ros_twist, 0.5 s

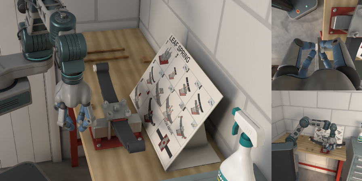R 109 -471 136, 0 1 -100, 36 -93 -1, 25, tips 0 -18 154, 26 0 157, 0 26 157, -16 0 152. Base. Camera -388 -1307 913, 55 62 -56, 77 -64 5

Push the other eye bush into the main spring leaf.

twist: {linear: {x: -0.030, y: -0.201, z: 0.021}, angular: {x: 0.00, y: -0.01, z: 0.00}}
gripper: {position: 0.010}
thumb: {thumb_x: 0.000, thumb_y: 0.000, thumb_z: 0.000}
index: {index_x: 0.000, index_y: 0.000, index_z: 0.000}
middle: {middle_x: 0.000, middle_y: 0.000, middle_z: 0.000}
ring: {ring_x: 0.000, ring_y: 0.000, ring_z: 0.000}
cmd_vel: {linear: {x: 0.000, y: 0.000}, angular: {z: 0.000}}
